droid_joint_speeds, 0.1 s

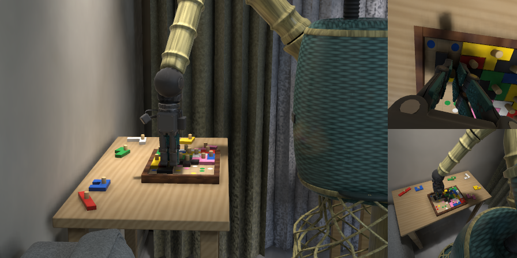R joints 140 3 34 122 -45 -33 76, 566 23 52, 0 0 -100, -16 -99 0, 13. Torso joints 497. Camera 407 1597 502, 5 -97 -22, -100 -5 0

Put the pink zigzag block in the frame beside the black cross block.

[0.03, 0.14, 0.09, 0.01, -0.05, -0.16, -0.02, 0.88, 0.000]
